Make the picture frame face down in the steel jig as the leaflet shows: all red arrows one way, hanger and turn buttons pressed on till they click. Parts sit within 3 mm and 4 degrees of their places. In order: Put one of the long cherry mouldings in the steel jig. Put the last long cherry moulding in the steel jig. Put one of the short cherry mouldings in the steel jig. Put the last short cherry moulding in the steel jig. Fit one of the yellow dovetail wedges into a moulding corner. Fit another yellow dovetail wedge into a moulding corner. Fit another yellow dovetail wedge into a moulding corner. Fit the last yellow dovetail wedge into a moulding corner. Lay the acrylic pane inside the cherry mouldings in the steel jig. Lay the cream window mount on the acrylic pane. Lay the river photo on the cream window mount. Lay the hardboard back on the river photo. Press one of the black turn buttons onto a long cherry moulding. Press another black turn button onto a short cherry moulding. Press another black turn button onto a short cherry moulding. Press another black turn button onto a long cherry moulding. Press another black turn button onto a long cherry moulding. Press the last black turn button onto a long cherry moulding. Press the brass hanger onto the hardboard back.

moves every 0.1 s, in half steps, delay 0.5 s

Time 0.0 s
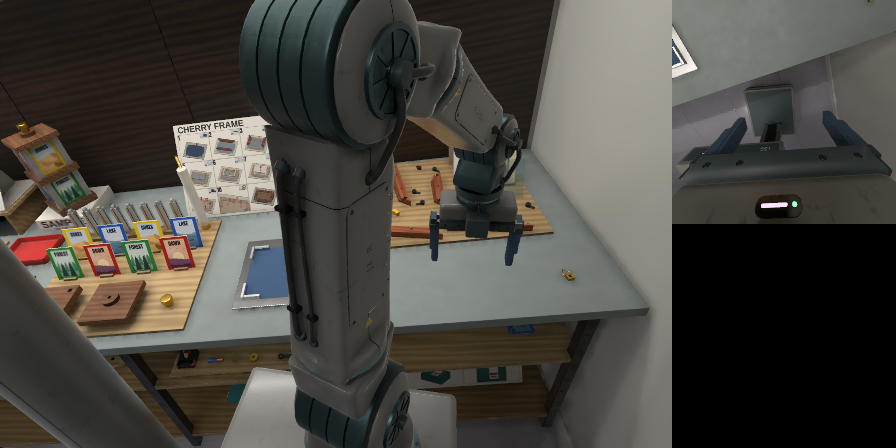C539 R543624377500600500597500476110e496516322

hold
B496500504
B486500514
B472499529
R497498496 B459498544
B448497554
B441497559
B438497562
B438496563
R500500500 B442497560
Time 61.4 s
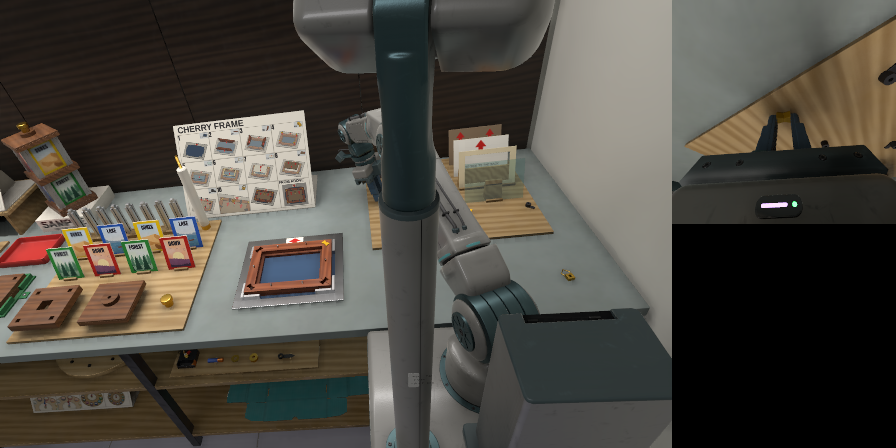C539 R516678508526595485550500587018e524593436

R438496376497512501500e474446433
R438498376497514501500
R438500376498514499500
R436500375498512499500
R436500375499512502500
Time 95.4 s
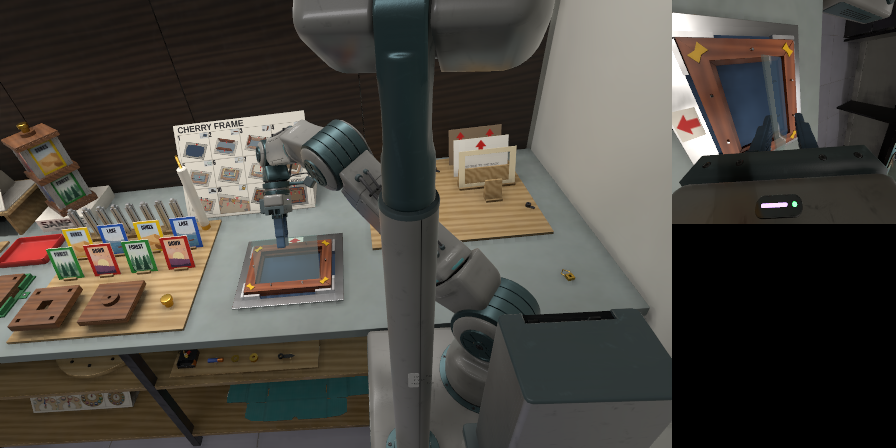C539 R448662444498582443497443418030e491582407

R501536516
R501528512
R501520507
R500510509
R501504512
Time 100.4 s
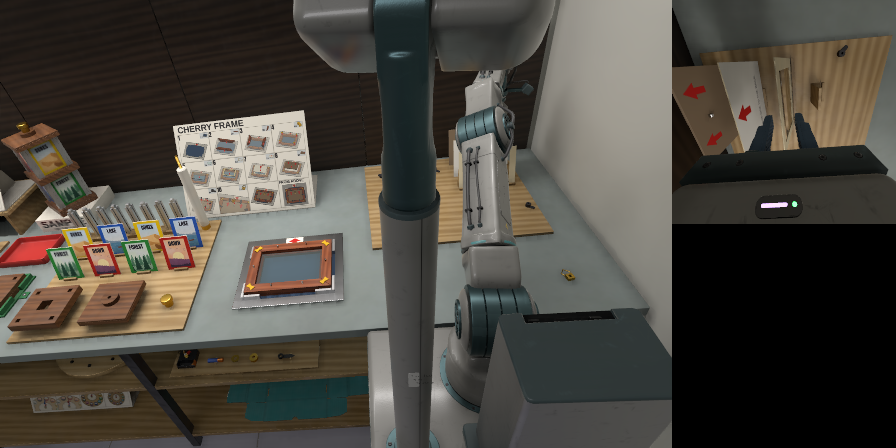C539 R598651518500600493497493400030e566600441

R500520500
R500538500
R499542502
R500536500500500500497
R501522489
R500506478500500500483
R499496472
R499498475
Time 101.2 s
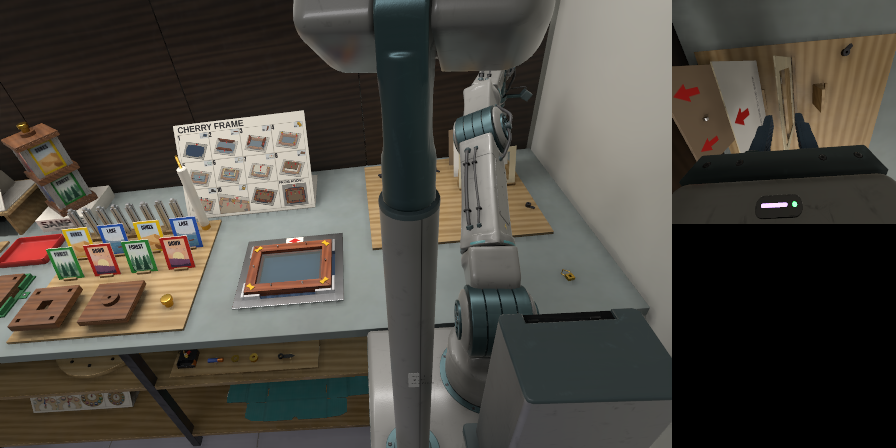C539 R598657518500600493497493400030e564600441

R499502484
R498500495
hold
R502500501500500500487
hold
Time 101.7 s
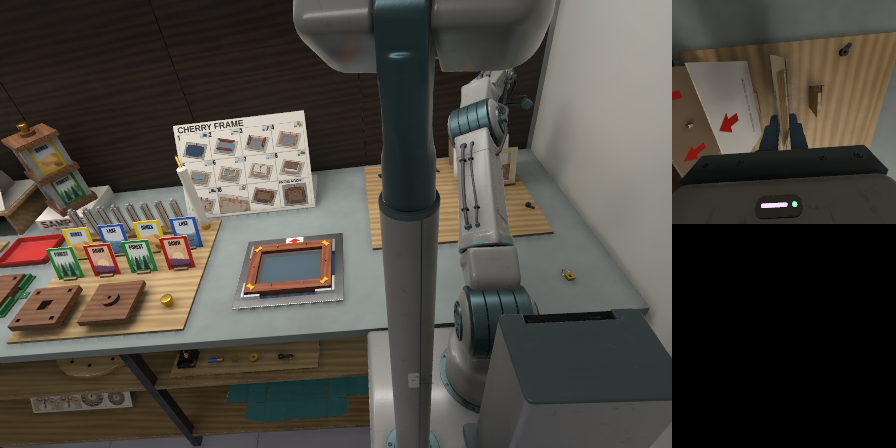C539 R598660513500600493497493400013e560593439

R500500500
hold
hold
hold
R500480500
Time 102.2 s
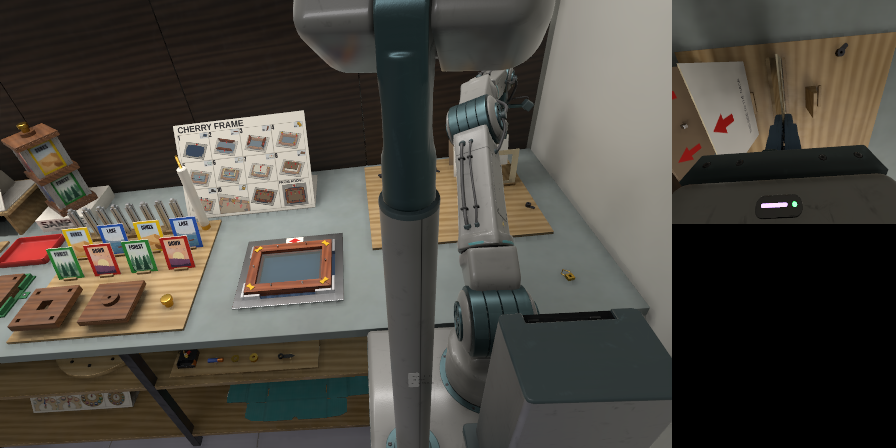C539 R598660513500600493497493400001e560592438

R498456499
R493424496
R479404489498500499500
R446412474494500499500
R411440459491500500500
R389474450489500499500
R381498443487500498500e415450461
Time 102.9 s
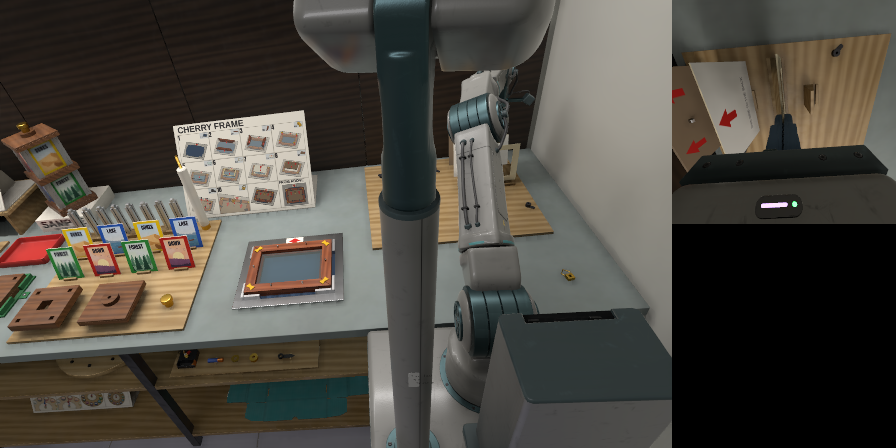C539 R597651512500600493497493400001e560590437

R377510441485500499500e416462462
R377512441485500499500
R377512441487500500500
R377512441487500500500
R376512443487498500500
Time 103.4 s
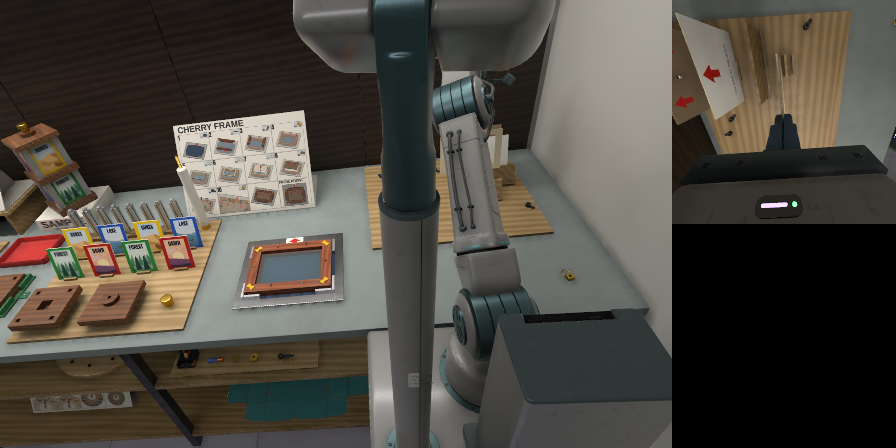C539 R574638502501599486497486401001e545576428

R376512443487498500500
R377512441485500499500
R377512441485500499500
R376512443487500500500
R377512441487500500500
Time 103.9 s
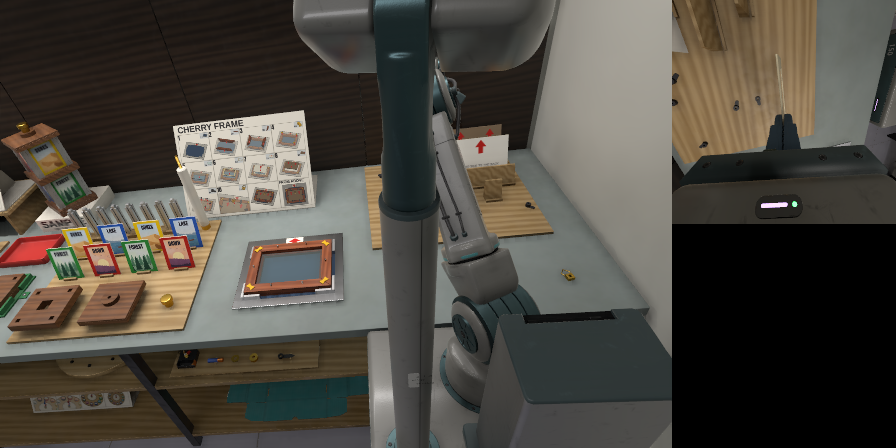C539 R541642487501597474498474403001e527568417

R377512441487500500500
R377514441487500500500
R377512441487500500500
R377512441487500500500
R377512441487500500500
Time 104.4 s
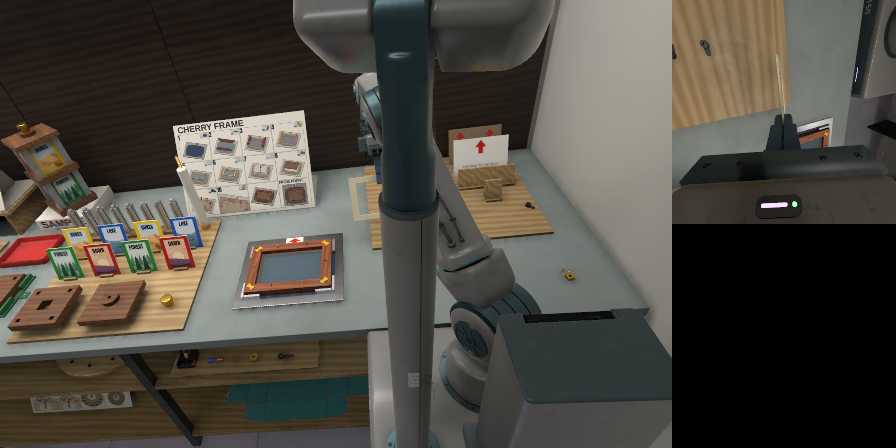C539 R508645472502592462498462408001e515567410

R378512444488500501500
R383514444488500501500e447536493
R391516449488500501500e448540496
R415524459490500502500
R444528473493500501500
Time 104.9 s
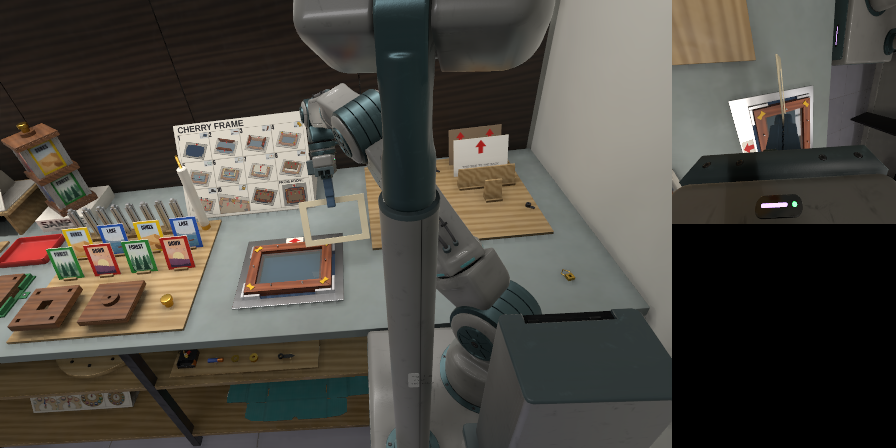C539 R475649457503587451497451413001e502572407

R472524488
R491518495
hold
R502504501
R502502501
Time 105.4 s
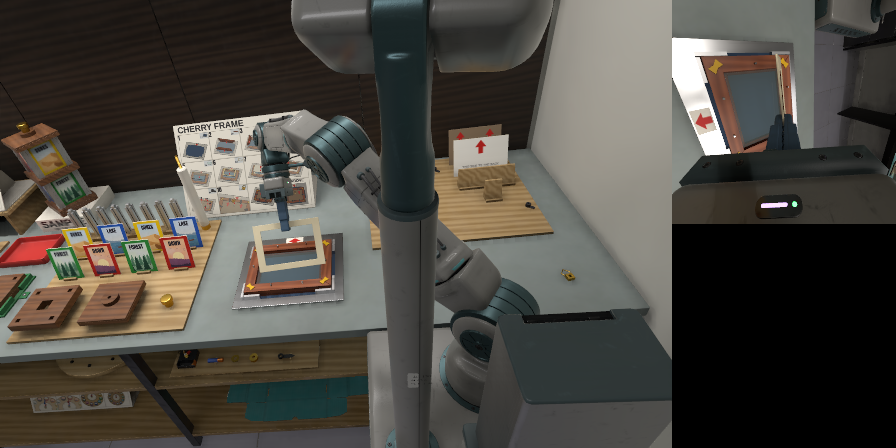C539 R449654445503582443498443418001e491581406

hold
hold
hold
hold
R500506500
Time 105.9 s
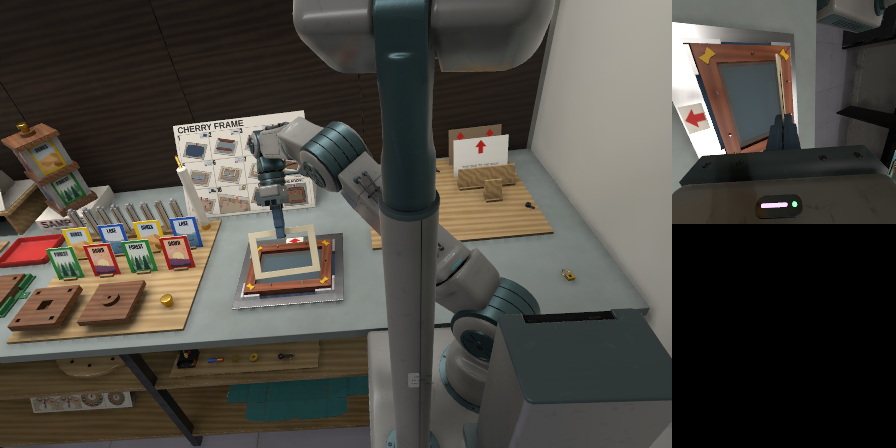C539 R448657445503582443498443418001e490582407

R500510500
R499514497
R497514496
R495510497
R494504499
hold
R501500498499502502500
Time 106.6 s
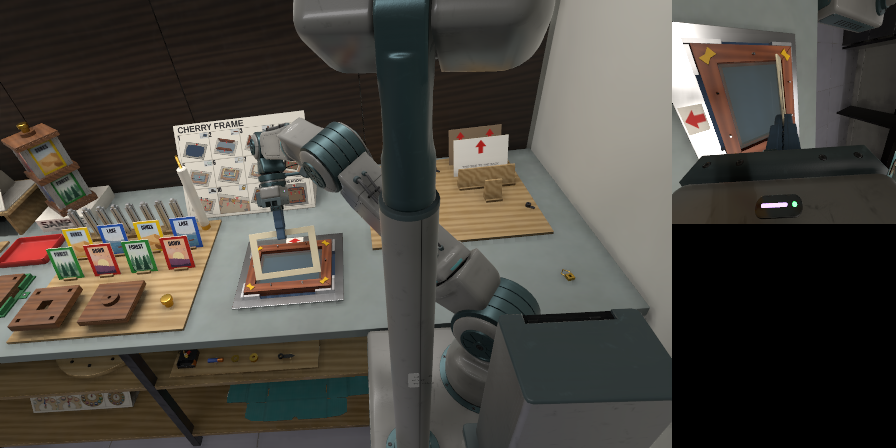C539 R448658445503582443498443418001e490583407

R505506496500504504500
R506510492501504507500
R505510491
R503506495499502502500
hold
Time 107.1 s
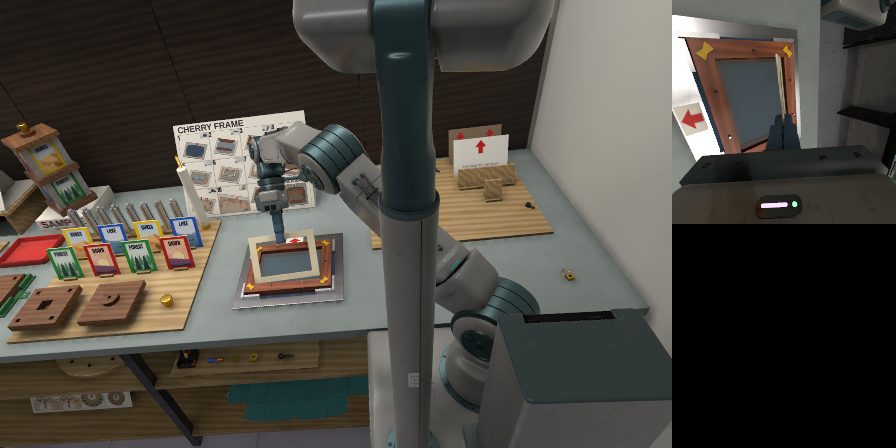C539 R447660444503582443498443418001e489583407

R501502498
hold
hold
R501502498500500500511
hold
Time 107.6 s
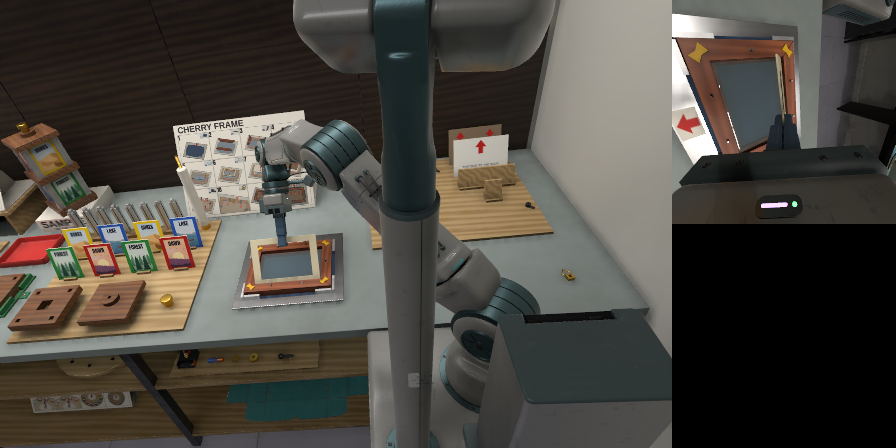C539 R448662443498582443498443418001e490581406

hold
hold
R500494504500500500518
R502488510
R502498519
R500518527
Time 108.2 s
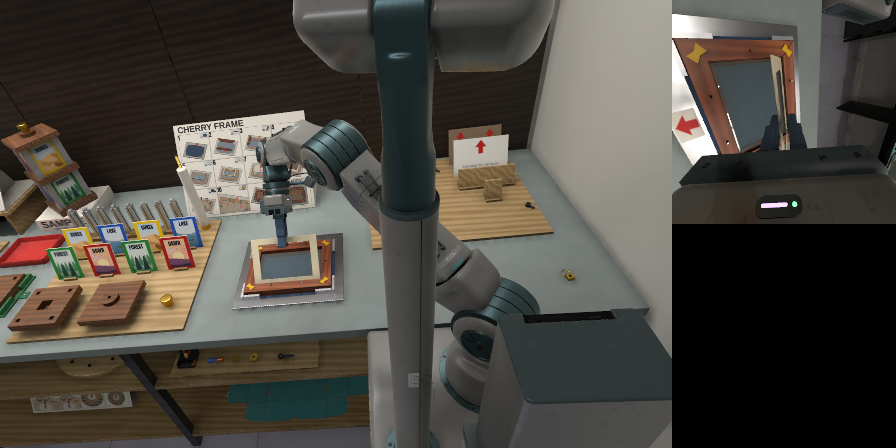C539 R448662443498582443498443418012e490581406

R501534530
R501540528
R502540523
R500540518
R500534513
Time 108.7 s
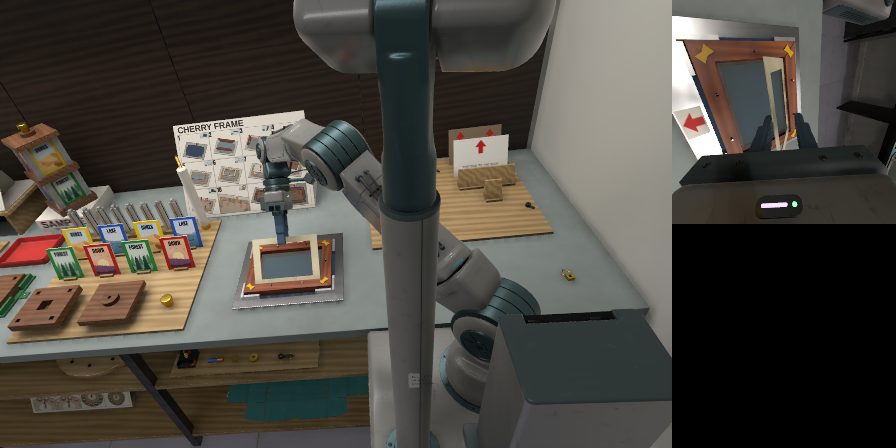C539 R448662446498582443498443418030e490584409

R502526510
R500516509
R500506509
R502500510
R501500512
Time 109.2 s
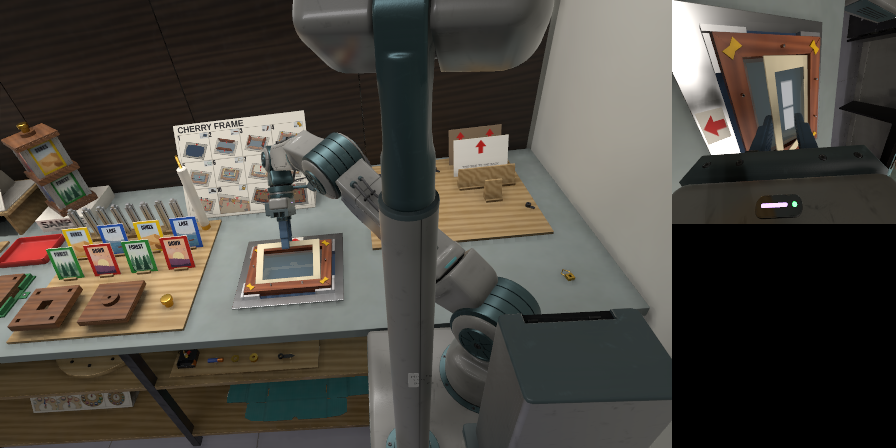C539 R449673452499582442497442418030e489592414

R501500512
R501500512
R502500510
hold
hold
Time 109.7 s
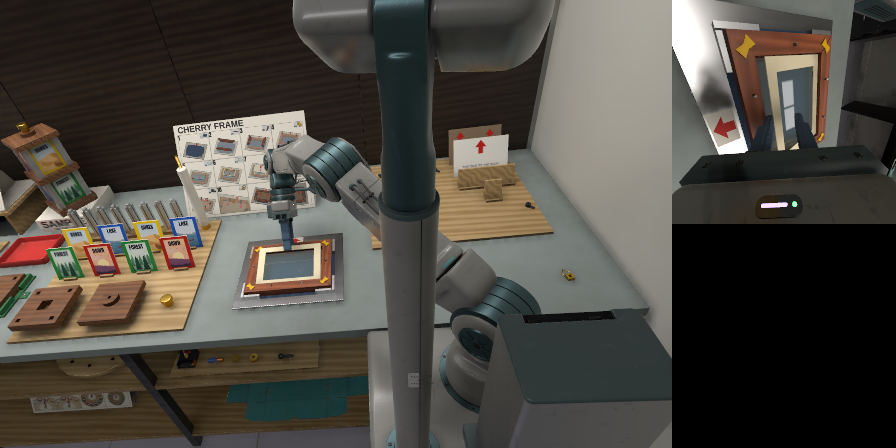C539 R449675455498582443498443418030e489595416

hold
hold
R500480500500500500503
R502456501
R512428506504500500500
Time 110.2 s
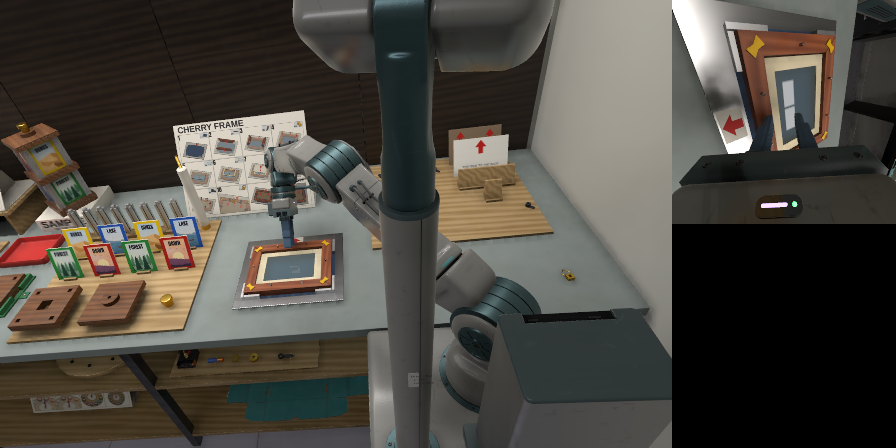C539 R449675457498582443497443418030e489597418

R526410515504500500500
R551406528509500500500
R576418544512500499500
R597440552516500499500
R608464557516500499500
R612482562518500500500e538470501
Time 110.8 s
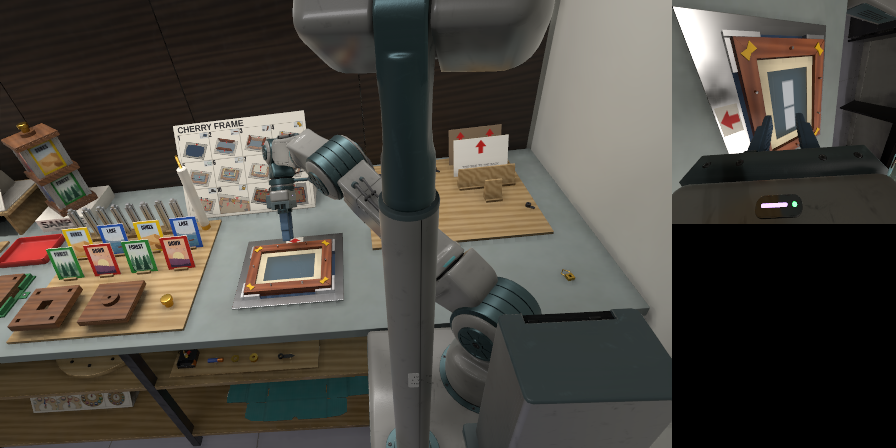C539 R450664458498583444498444417033e492590416

R613492565519500498500
R614496563519500498500
R614500563519498498500
R614500563519498498500
R614500563519500498500
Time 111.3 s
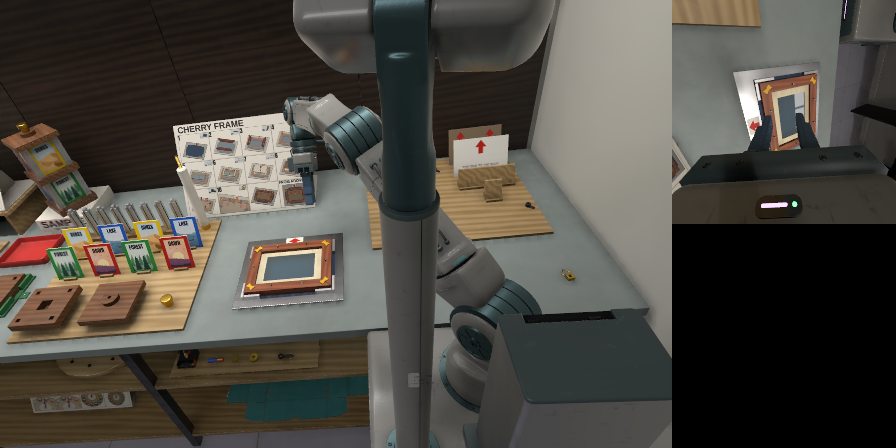C539 R474647470498589455497455411033e504578415

R614498563521500499500
R614500563520500501500
R614500563518500500500
R614500563519500498500
R614500563521500499500
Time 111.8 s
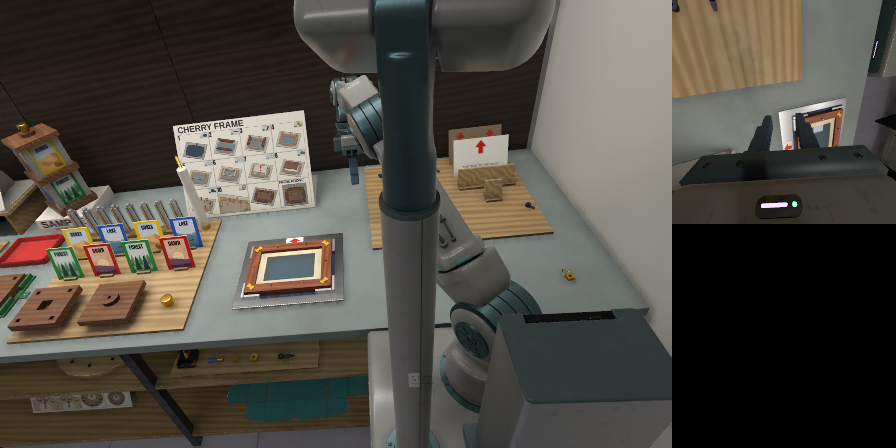C539 R504647486499596471497471404033e515574418

R614500563521500499500
R614500563519500498500
R612500562519500498500
R614500563521500499500
R616502564521500499500
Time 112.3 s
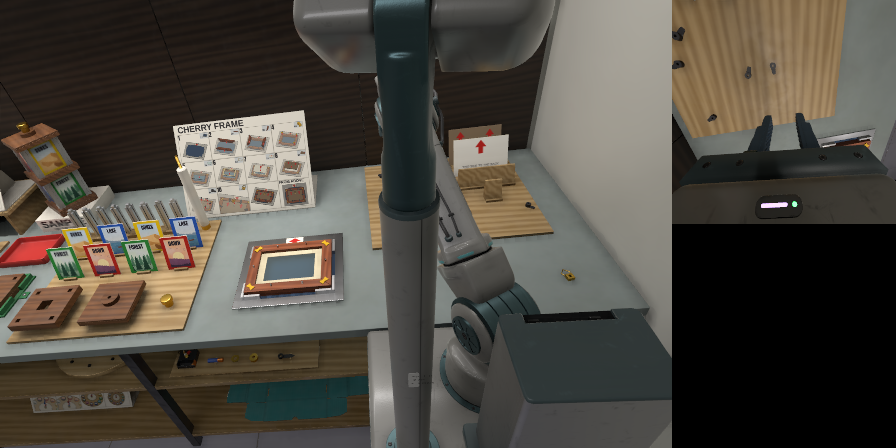C539 R535647503500599488497488401033e528575424

R614502563518500500500
R612502562518500500500
R607506559520500501500
R599510553518500500500
R576512541514500498500
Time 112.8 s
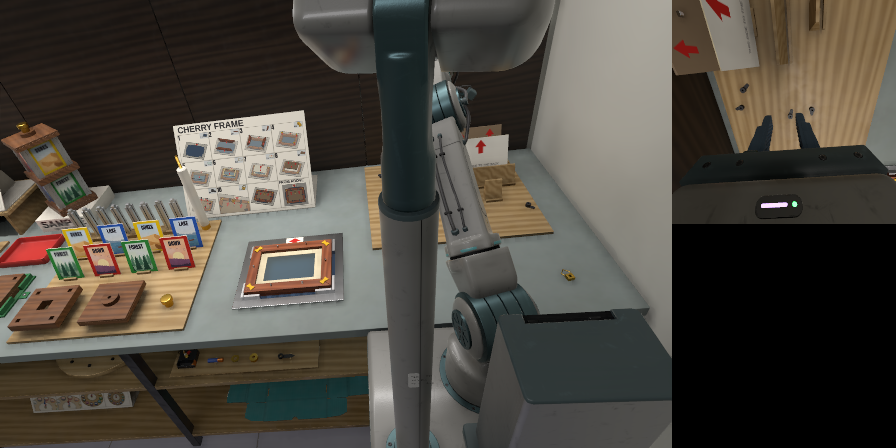C539 R566647519500600506497506400033e544582433

R551514528510500498500
R525512517
R510512507
R501508503502500501500
R500502500
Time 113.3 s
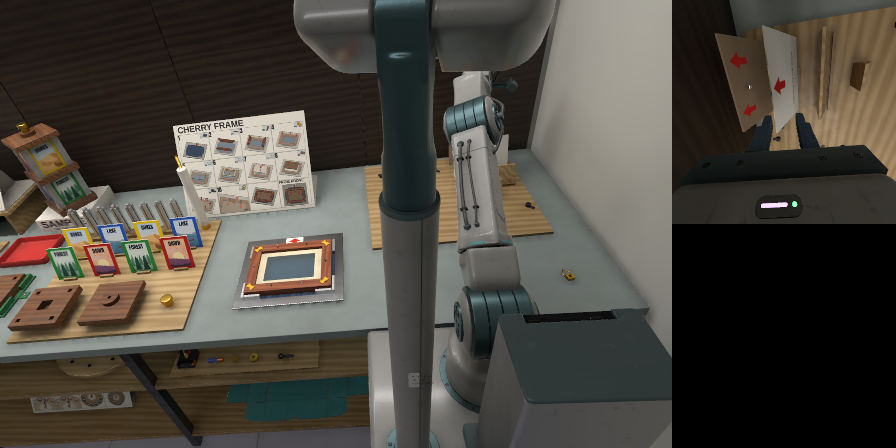C539 R594648534501598521498521402033e564597440

hold
R500502500
hold
hold
hold
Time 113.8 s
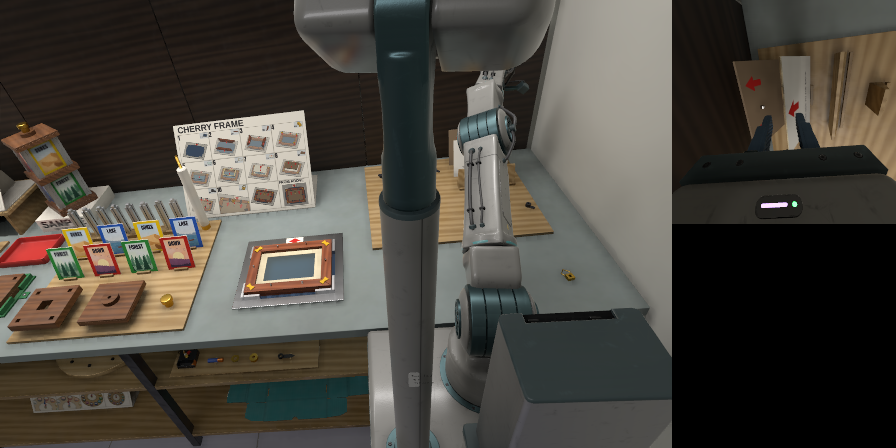C539 R599651537501597524498524403033e567600441

R498516499
R498532499
R497536501
R499530497500500500497
R500518482
R501504467500500500494e472452481
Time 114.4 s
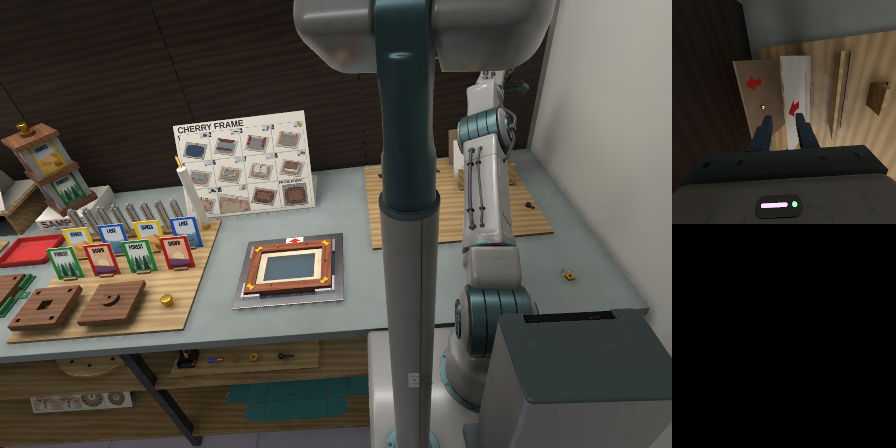C539 R599651537501597525498525403033e566600441

R500498457
R498504456500500500489
R500510457
R500510460
R499506475
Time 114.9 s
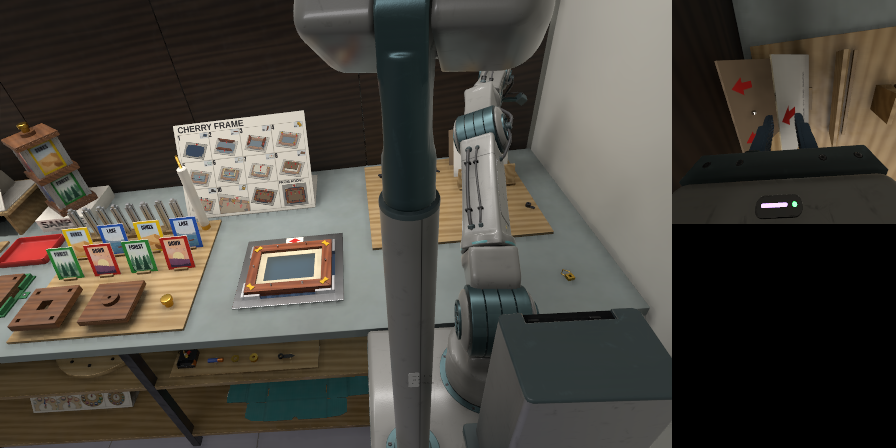C539 R599659535501597524498524403023e562595439

R500502491
hold
R500500500500500500487
hold
hold
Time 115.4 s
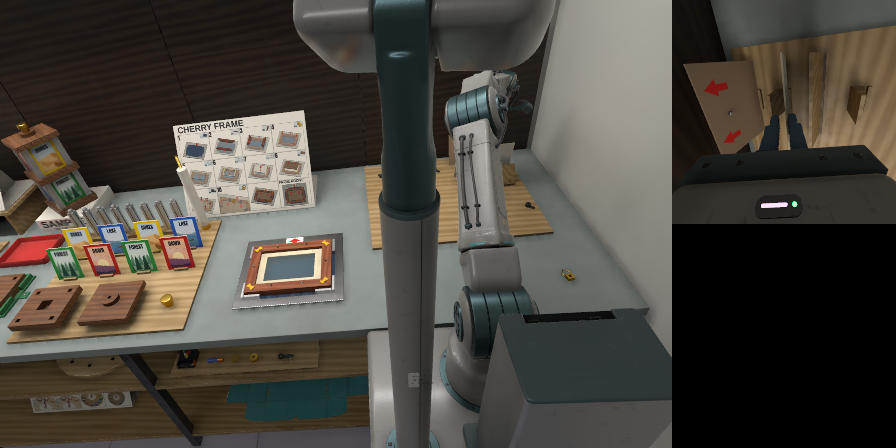C539 R598661524500597525498525403012e558584434

hold
hold
hold
R500480500
R500458500
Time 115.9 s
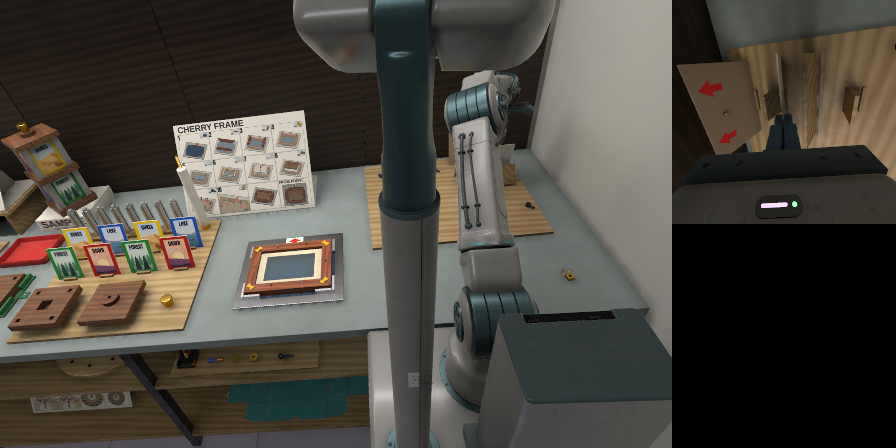C539 R598661523501597525498525403001e557584434

R496426495498500499500
R484408492
R454410476491500500500
R424430459487500500500
R401464447483500498500
R390494439480500499500
R383510438480500499500
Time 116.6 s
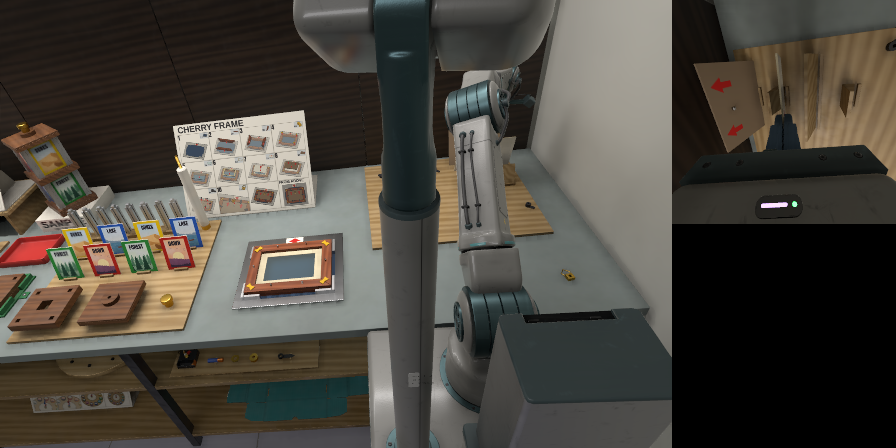C539 R598650523501597524498524403001e557580431

R383514438480500499500
R382512437480500499500
R384512436479500501500
R384512436479500501500
R386512437480500499500
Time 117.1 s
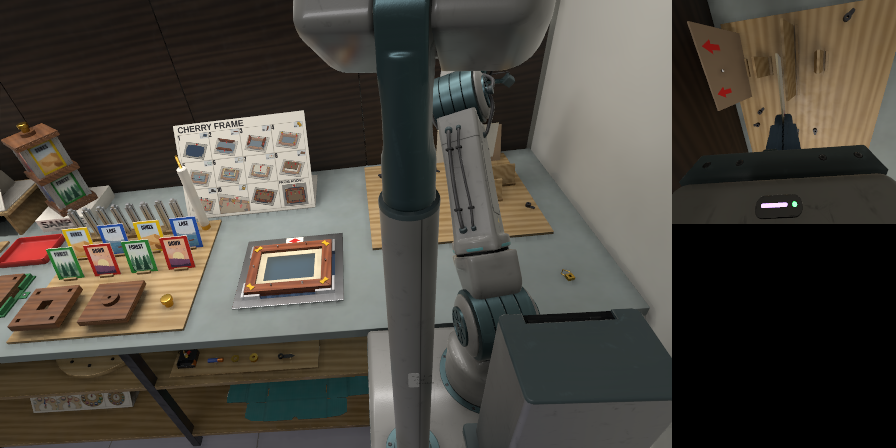C539 R574638511501599511498511401001e542569421

R385512439480500499500
R383512438480500499500e450502479
R383512438479500501500e449504481
R383510438479500501500
R386510437480500499500
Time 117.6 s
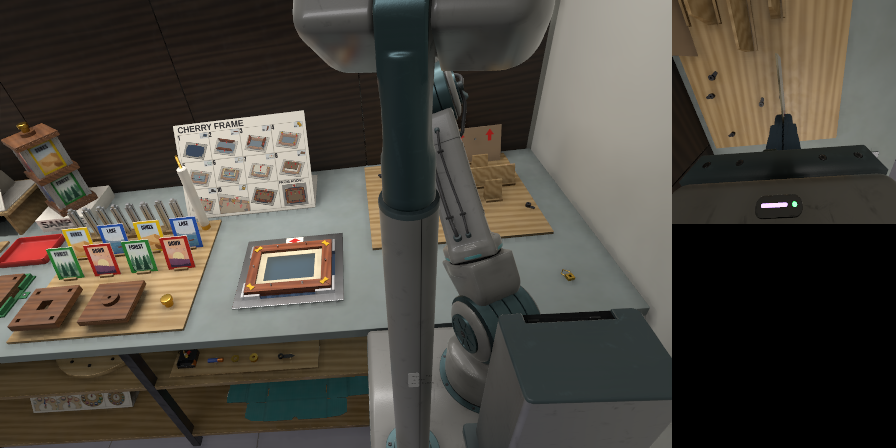C539 R543642494502600494498494400001e528564413

R386512437480500499500
R383512438481500502500
R385512439481500502500
R385512439480500499500
R386512437480500499500
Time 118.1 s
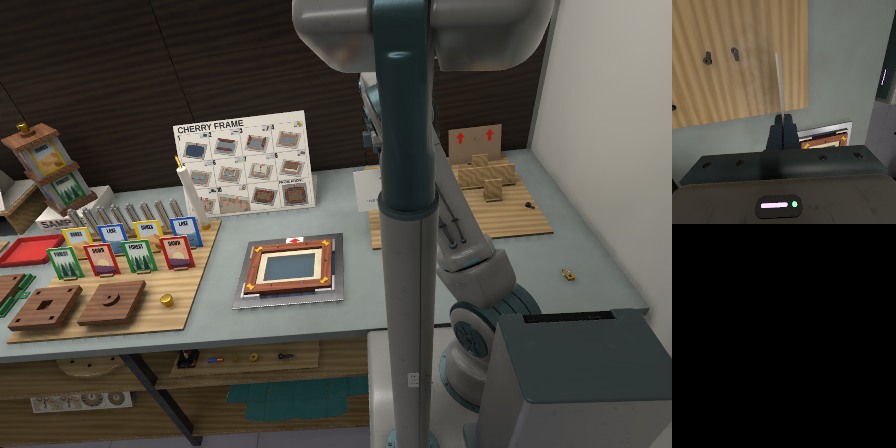C539 R512645478502597476498476403001e515565408

R386512437479500501500
R386510437481500502500
R391514442482500500500
R401516447484500501500
R428522461487500500500
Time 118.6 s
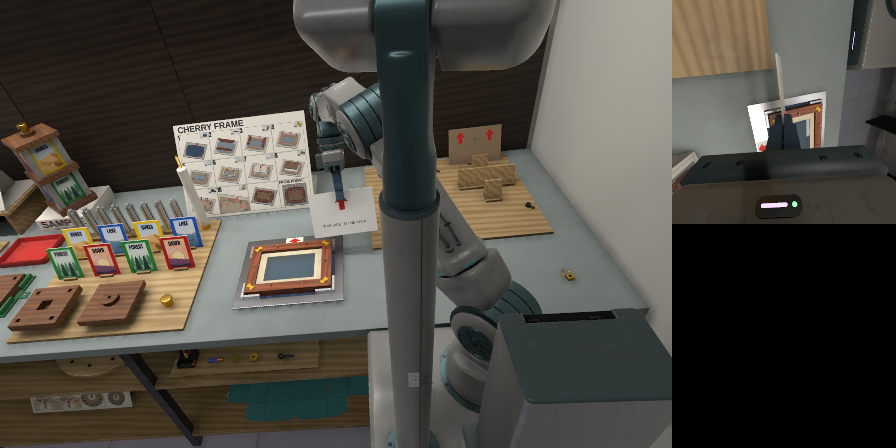C539 R481648462503591459497459409001e503570406

R455526474491500500500
R480522487
R495516497
R500508500
hold
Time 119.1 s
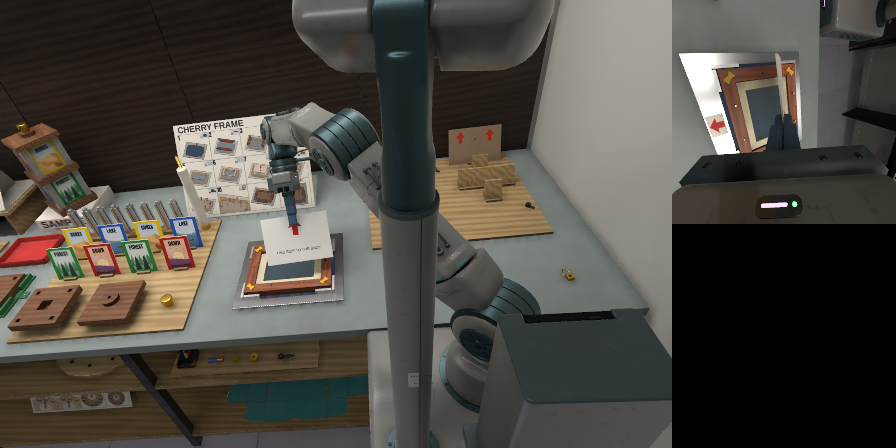C539 R452652447503584445498445416001e492580407

R500502500
hold
R502500501
hold
hold
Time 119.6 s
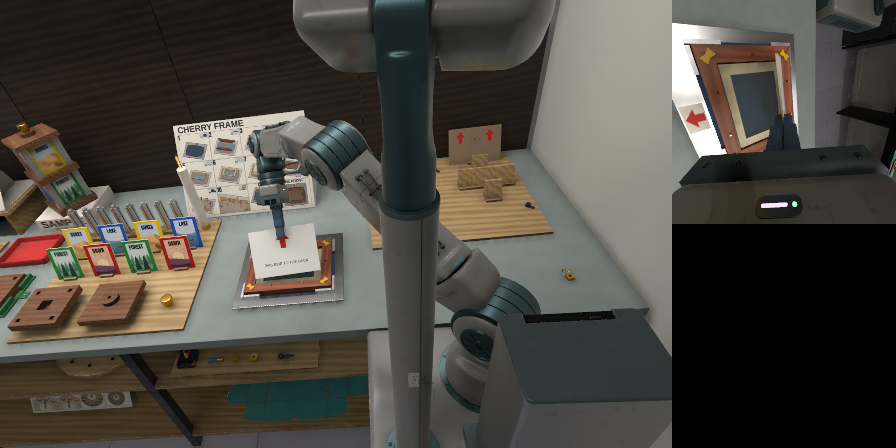C539 R448656445503582443497443418001e491582407

hold
R501506498
R501512498
R499514497499500502500
R497514496
R496508498
R495504497
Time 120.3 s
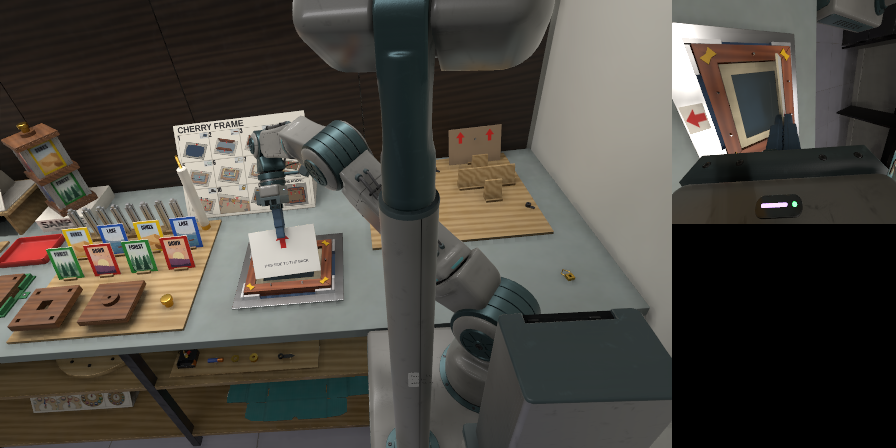C539 R448657445503582443497443418001e491582407

hold
R501500498500502500500
R505504496500504504500
R505508494501504507500
R506506492
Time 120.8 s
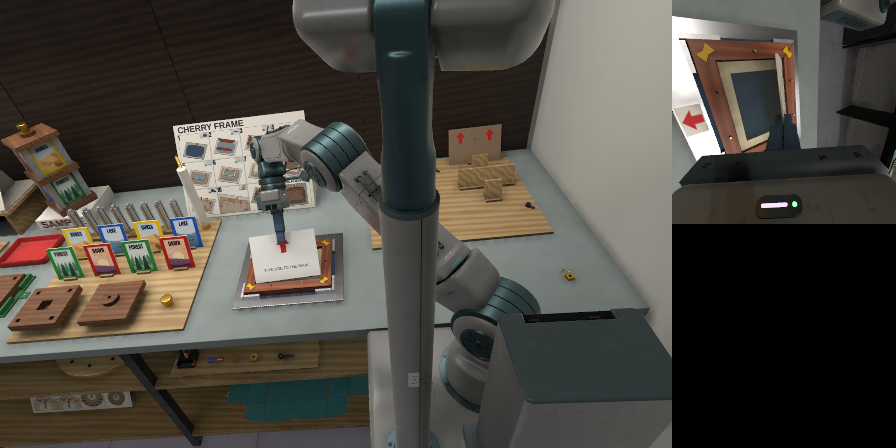C539 R447660445503582443498443418001e490583408

R503504495
R502502496
hold
R501502498500500500500
hold
